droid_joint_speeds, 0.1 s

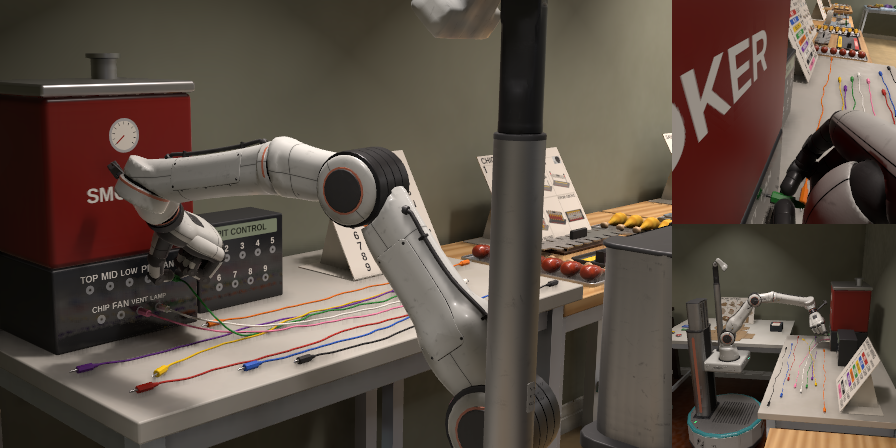R joints -12 31 69 -70 81 104, 819 -7 97, 51 -2 -86, -2 -100 1, 0, tips 24 56 154, 26 83 156, 9 64 88, -15 61 79, -31 60 72. Torso joints 349. Base. Camera -614 939 522, 71 -68 -18, -69 -72 0

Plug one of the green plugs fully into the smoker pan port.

[0.01, -0.04, 0.06, 0.00, -0.02, 0.02, 1.00, 0.001, -0.011, 0.001, 0.000, 0.000, 0.000, 0.000, 0.000, 0.000, 0.000, 0.000, 0.000, 0.000, 0.000, 0.000, 0.000, 0.000, 0.000, 0.00]
